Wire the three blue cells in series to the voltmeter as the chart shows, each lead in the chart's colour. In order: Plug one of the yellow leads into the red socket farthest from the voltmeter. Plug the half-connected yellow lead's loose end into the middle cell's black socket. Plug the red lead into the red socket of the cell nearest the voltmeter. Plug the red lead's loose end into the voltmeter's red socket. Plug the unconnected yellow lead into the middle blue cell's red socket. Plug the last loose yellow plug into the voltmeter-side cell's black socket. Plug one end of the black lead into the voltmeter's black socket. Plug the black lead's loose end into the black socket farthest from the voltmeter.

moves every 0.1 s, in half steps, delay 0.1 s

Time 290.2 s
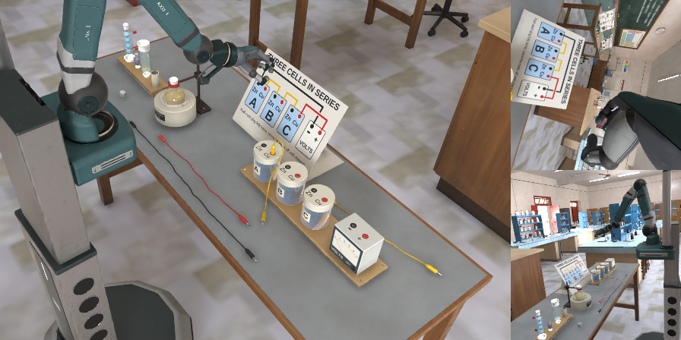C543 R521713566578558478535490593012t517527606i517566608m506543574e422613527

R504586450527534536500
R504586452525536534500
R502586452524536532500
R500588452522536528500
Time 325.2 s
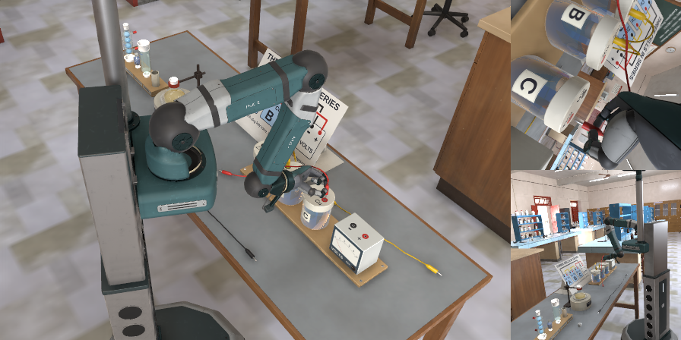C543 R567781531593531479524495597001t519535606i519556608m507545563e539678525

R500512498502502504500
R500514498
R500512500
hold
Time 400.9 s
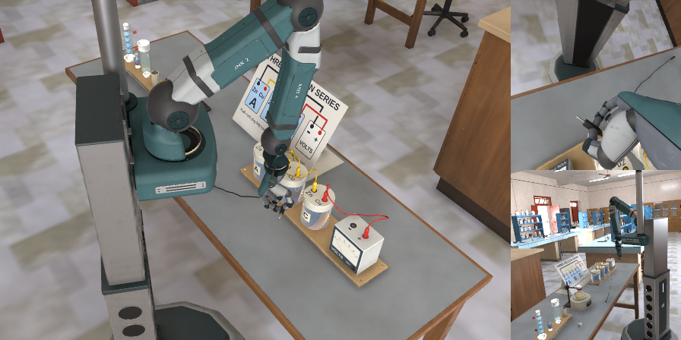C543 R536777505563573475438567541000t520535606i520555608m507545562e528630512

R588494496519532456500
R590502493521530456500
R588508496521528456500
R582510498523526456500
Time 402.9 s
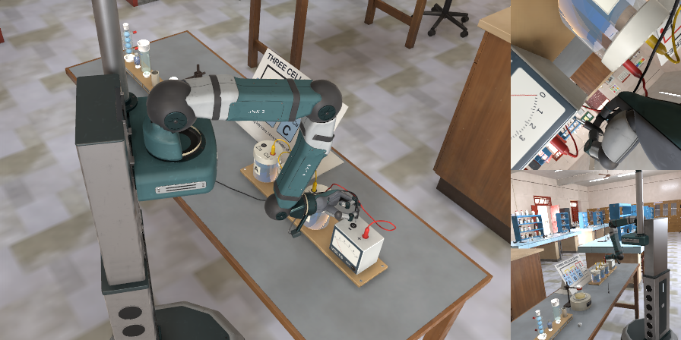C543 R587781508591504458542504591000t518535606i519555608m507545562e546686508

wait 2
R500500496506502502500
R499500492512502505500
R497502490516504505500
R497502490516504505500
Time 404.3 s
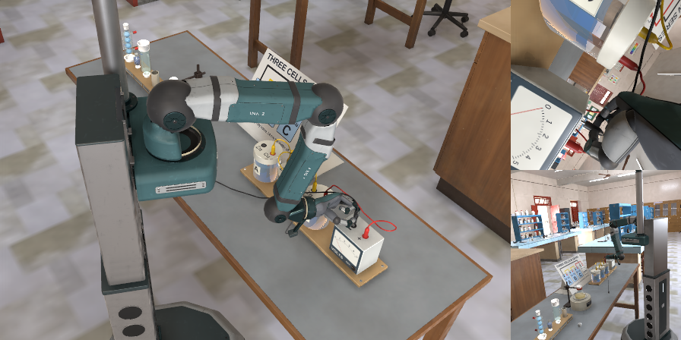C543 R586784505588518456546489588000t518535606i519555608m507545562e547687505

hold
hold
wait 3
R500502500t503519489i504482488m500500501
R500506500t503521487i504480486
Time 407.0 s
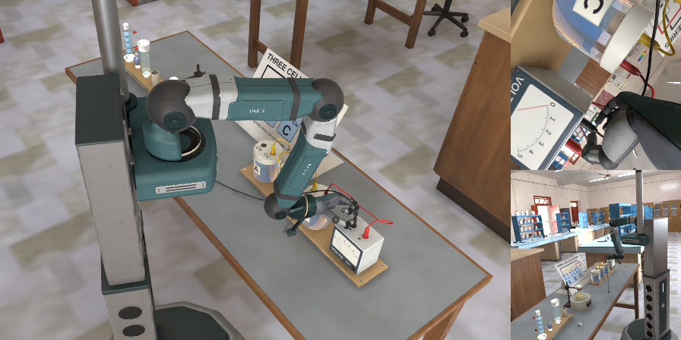C543 R585785505588520456545500589010t518529607i518565608m506544574e547684506

Rt500505499i501495500
Ri501495500
Rt500504500i500495500
Ri500495500
Rt500501500i501495500
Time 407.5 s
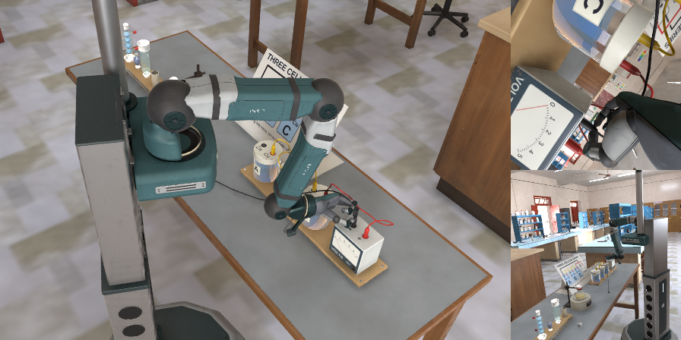C543 R585785505588519456545500589003t518534606i518559608m506544574e547684506

Rt500497500i500497500
Rt501502498i501496498m500500499
Rt501504498i501496497
Rm500500498
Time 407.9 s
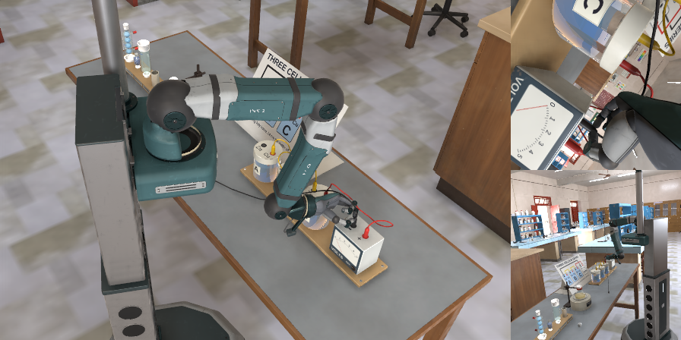C543 R585785505588519456545500589001t518534606i519556608m507544573e547684506

Rt500503499
hold
Rt500503499m500500499
Ri500496498
hold
Rt500505498i501495498m500500499
hold
R502502500t500506497i501493497m500500499
R502506500
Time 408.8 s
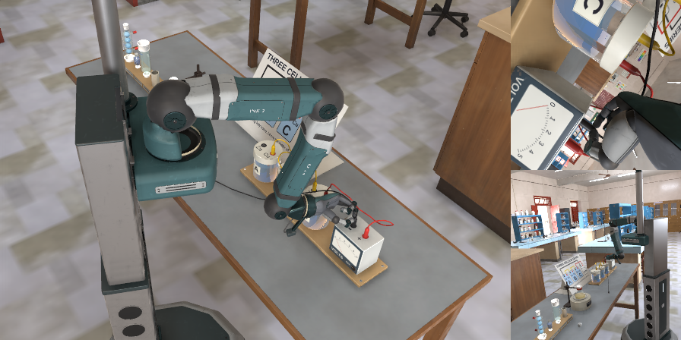C543 R585785505588519456545500589000t518535606i519556608m507544570e547684506

R502512500t501507497i501492496m500500499
R502518498
R502522498t503509496i502491495m500500499
R502522500
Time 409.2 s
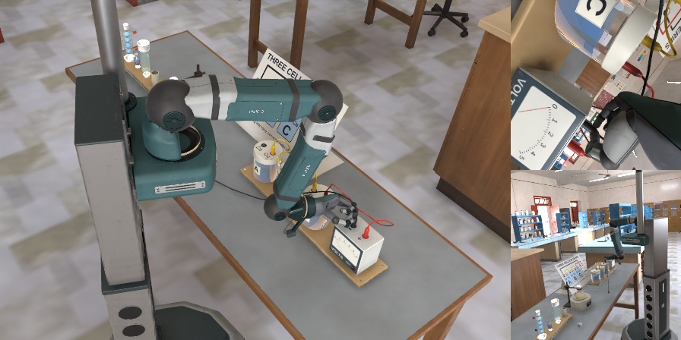C543 R585786505588519456545500589001t516535606i518557609m507544570e547686506

Rt502510495i502489494m500500499
hold
Rt503511494i503488493m500500499
hold
Rt503512494i503487493m500500499
hold
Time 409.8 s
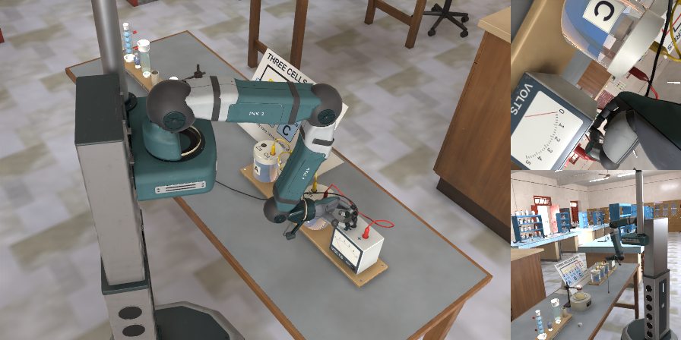C543 R585788505588519456545500589001t516534606i518556609m507544568e547688506

Rt503514493i503486492m500500499
hold
Rt503515492i503485491m500500499
hold
Rt503516491i503484490
Rt503515492i503485491
R500500498t502508496i501493494m500500502
R494496498t502499500i500504498m499500506
R486490501t501494500i499509499m500500503
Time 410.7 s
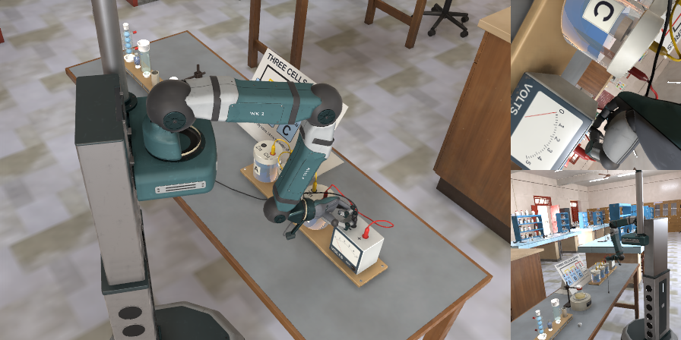C543 R585788505588520456545500589001t516534606i518557609m507544567e547688506

R472484504500498500500t501492501i499510500m500500502
R452478504498496504500m500500502
R434480499499498514500t500498500i499502500m500500504
R419490490500500532500
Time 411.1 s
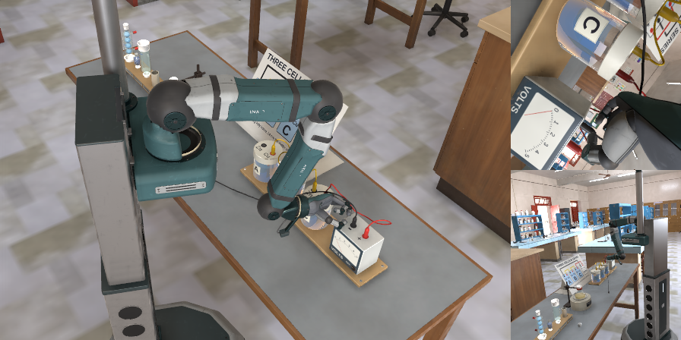C543 R578785506588521457543501590012t518528607i518566607m506543571e547685507

R408500483500502548500i500499500
R404506483500504556500
R405508495504506558500
R407506519512506557500
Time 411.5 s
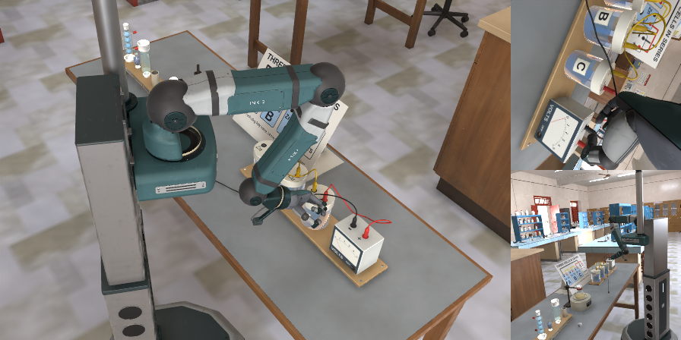C543 R561785503579543457542513590012t517528606i517566607m507543574e546673508

R413502545518506555500
R420500562520508551500
R427500572518508549500
R432498579513506545500
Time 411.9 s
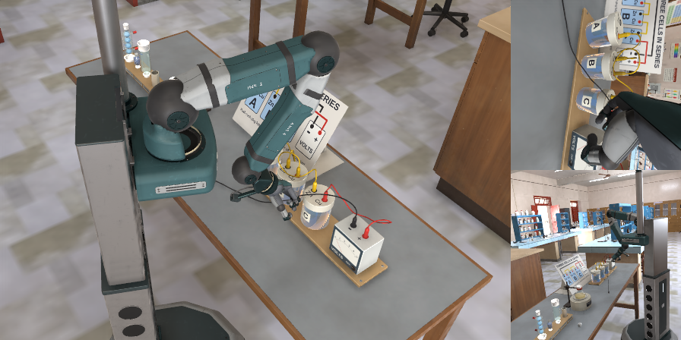C543 R539787511550577461538521590012t517528606i517566608m507543574e541658518

R434498587511508543500
R437498591509510541500
R439498593505510538500
R441498597501510536500
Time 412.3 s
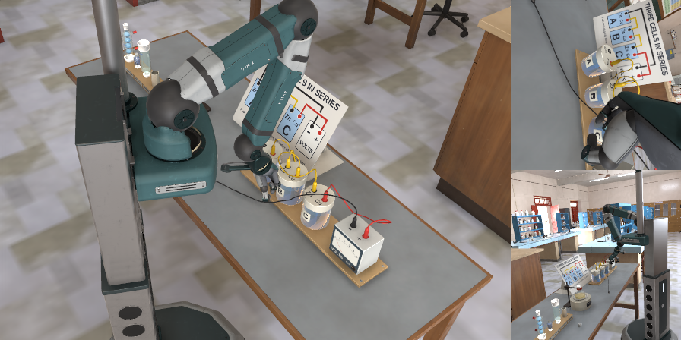C543 R523787528520592465536526590012t517528606i517566608m507543574e527646534

R441498599496512532500
R441498601494516531500
R439500601492518527500
R437500599492520523500
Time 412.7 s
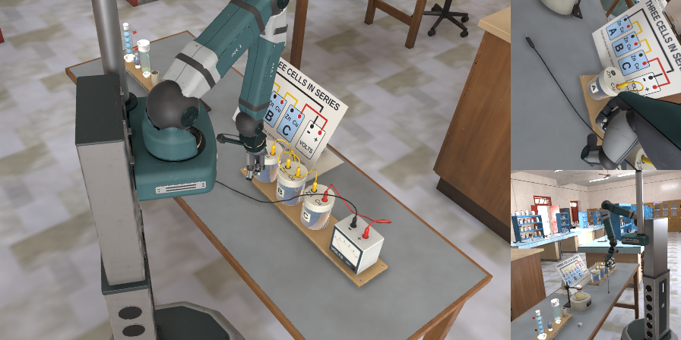C543 R510787547495592462537537585012t517528606i517566608m507543574e511640547

R437502597491522519500
R437502595491524515500
R437504591493524513500
R436506585497524508500
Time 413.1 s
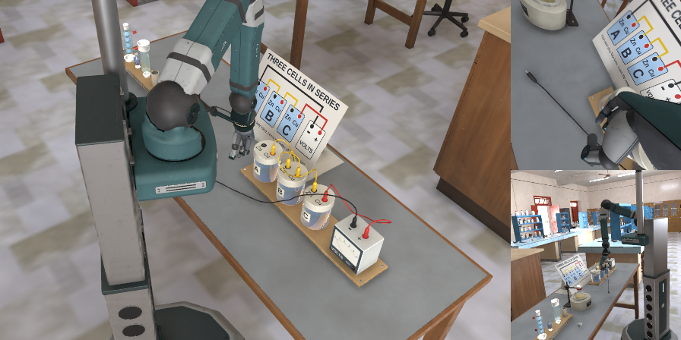C543 R496787567475587458543549576012t517528606i517566608m507543574e496640557

R437506577500524506500
R441506567506522504500
R442510554512520501500
R439514545522518500500
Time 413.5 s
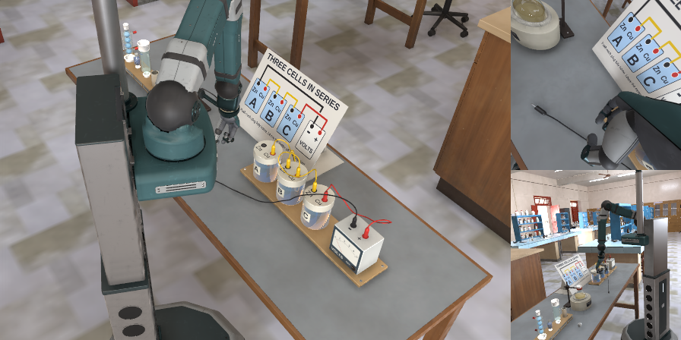C543 R482789584464586463553552567012t517528606i517566608m507543574e484643563

R443518536532516500500
R447520520540510499500
R454520503544506499500
R458522497546502501500
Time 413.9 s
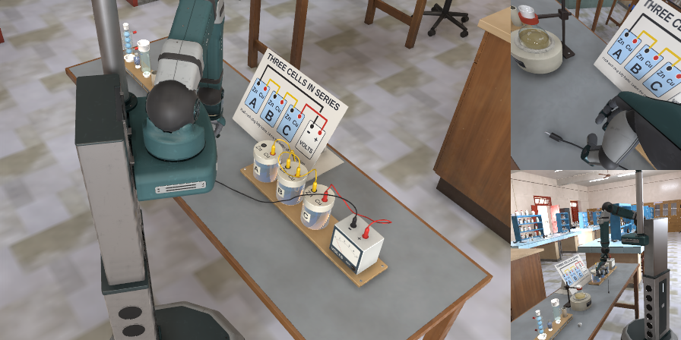C543 R470793593460591486561537570012t517528606i517566608m507543574e475647567

R460522495546500501500
R462522495546500503500
R466520495542500505500
R473516494534500503500
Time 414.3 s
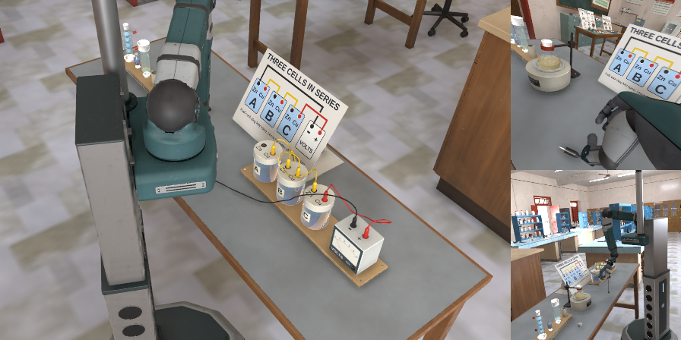C543 R461797593459589517561513578012t517528606i517566608m507543574e469661572

R484512495524500502500
R492506497512500501500
hold
hold
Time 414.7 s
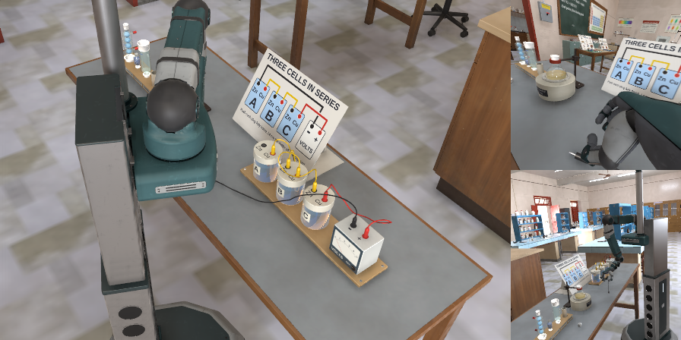C543 R457800593457584533561500579012t517528606i517566608m507543574e466672575

R500500500
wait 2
R498518500500500500500
R494538500
R492550499500498500500
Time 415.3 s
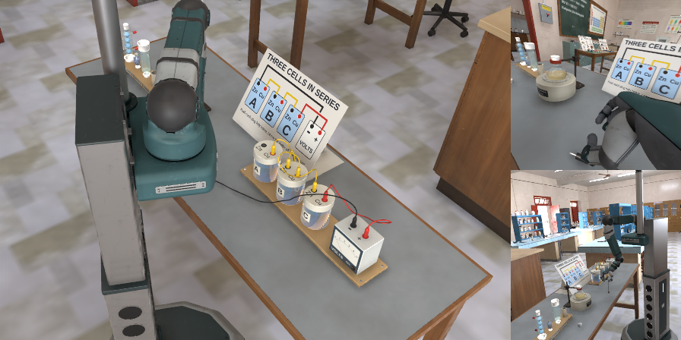C543 R457801593457584533561500580012t517528606i517566608m507543574e465674575

R492556499500498500500
R494558498500498500500
R494556498500498500500
R494552498500498500500
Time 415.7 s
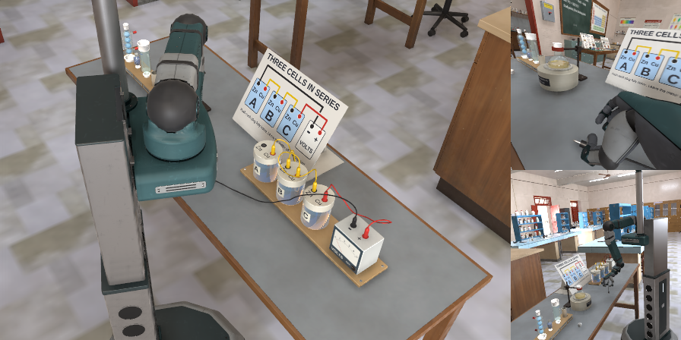C543 R455813593456584532559500581012t517528606i517566608m507543574e464686575

R496544498t500505500i500495500
R498532498
R500522500i500495500
R500512500i500495500
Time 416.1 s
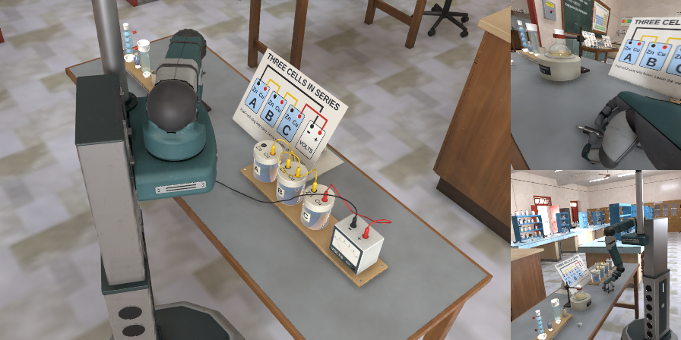C543 R454823593455584532558500581007t517531607i518563608m507543574e463695574

Rt500501500i500495500
Rt500502500i501495500
Rt500503500i500497500
Rt500501499i500498499
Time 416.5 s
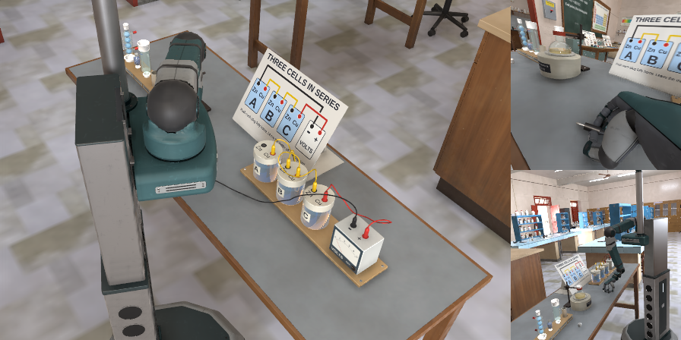C543 R454824593455584532558500581002t518533606i518557608m507543574e463697574

Rt500506496i501494496m500500497
Rt501511494i502489493
Rt501508496i502492495m500500497
Rt501503499i501496498m500500497
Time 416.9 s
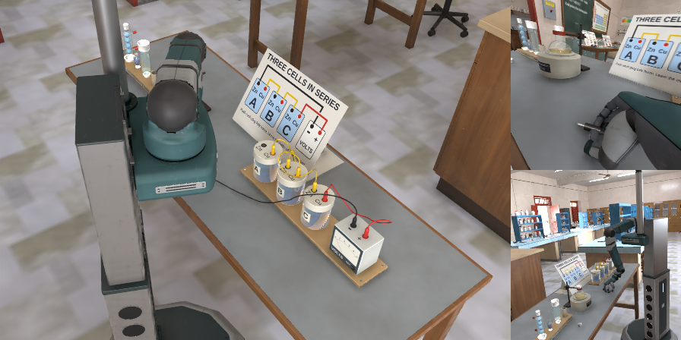C543 R454824593455584532558500581000t518535605i519556607m507544572e463697574

Rm500500497
Rt500503498m500500497
Rt500506498i501494498m500500497
R500498500
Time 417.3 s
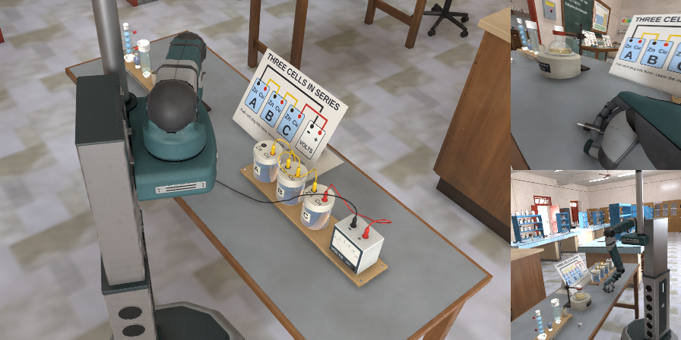C543 R454824593455584532558500581000t518535606i519556607m507544568e463697574

Ri501494497m500500497
R500494500
R500490500m500500497
R500480500
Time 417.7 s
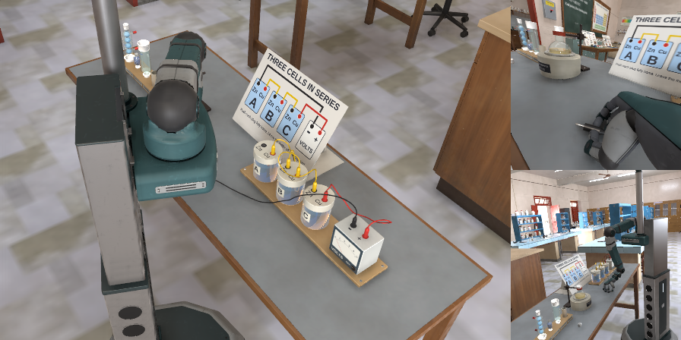C543 R454824593455584532558500581000t517535606i519556608m507544565e463696574

R500470500
R500462500m500501499
R500460500
R500474500
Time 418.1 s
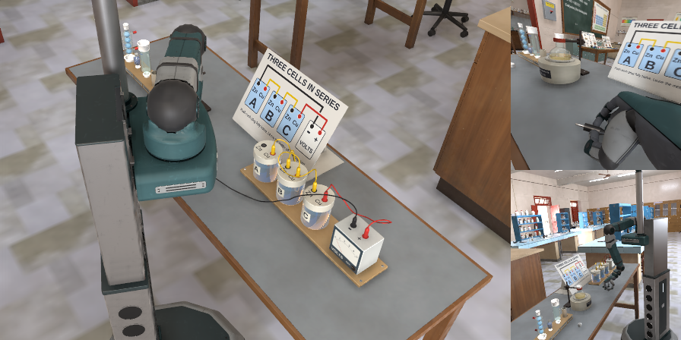C543 R454818593456584532559500581000t517535606i519556608m507544563e463690575

hold
hold
hold
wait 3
R502478504495492492500
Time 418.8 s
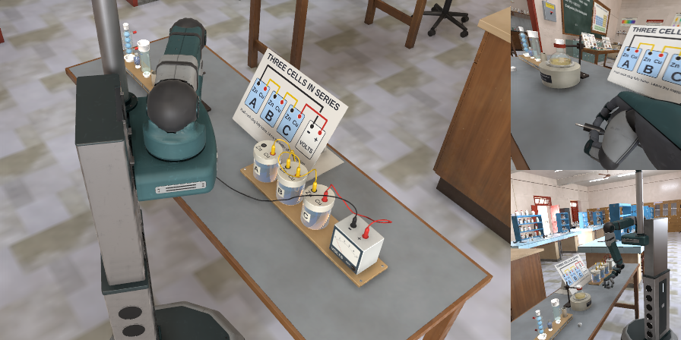C543 R454815593456584532559500581001t517535606i519556608m507545563e463687575

R505452510491484483500
R506428522486478477500
R505414540482472473500
R502412558480472475500t502507497i501493496
